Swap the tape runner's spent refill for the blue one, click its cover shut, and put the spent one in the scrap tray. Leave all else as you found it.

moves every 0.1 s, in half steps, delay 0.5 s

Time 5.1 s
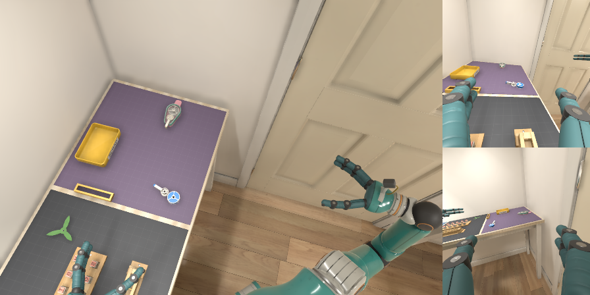C562 R591686327411516543544510589126t500425646i512574647m488574647e646750288 L447693272537513592593491463126t500575645i512426647m488426647e428689144

hold
R500496500e506496492 L500496500
R500488500e517482473 L501488498e497506500
R501478498e523468460 L501476498e497508500
R501468498e524458458 L501466498e496498502
R501458498e524448463 L500458500e496488502
R500450500502500501500e525440468 L500450500502500501500e496480502
R498448499e523440477 L498448499e497478505
R500454500e519446484 L498454499e498478503
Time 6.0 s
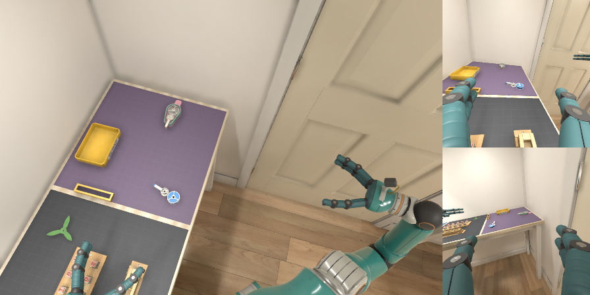C562 R592683327411516543544510589126t500425646i512574647m488574647e650746283 L448691272537512592593492463126t500575645i512426647m488426647e428690144

R500462500e512454486 L500462500e498478503
R500462500e511456488 L502460501e498476503
R500460500e510456490 L500462500e498476503
R500462500e507456490 L500462500e498474503
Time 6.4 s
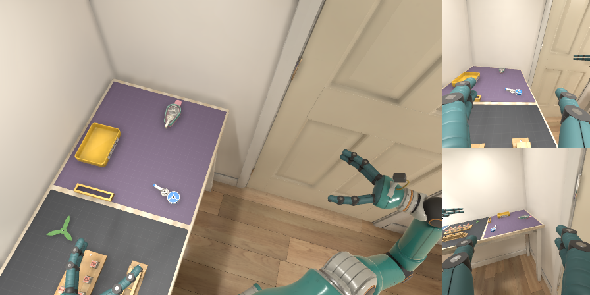C562 R592673327411515543545509589126t500425646i512574647m488574647e655733277 L448680272537512592593492463126t500575645i512426647m488426647e427686145

R500460500e507456490 L500460500e498472503
R500456500e509452491 L500456500e498472503
R500454500e509450491 L498454499e498470503
R501454498e508450489 L498454499e499468502
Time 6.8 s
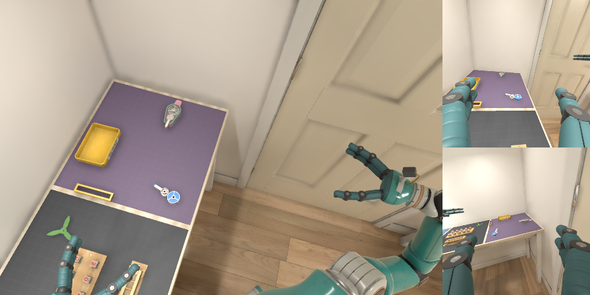C562 R592664327411515543545509589126t500425646i512574647m488574647e658723274 L448671272537512592593492463126t500575645i512426647m488426647e426681146

R501454498e508450489 L501452498e499466502
R500456500e507452490 L501454498e499466502
R500456500502500501500e507452490 L500456500502500501500e500466503
R500456500e510452490 L500458500e500468503
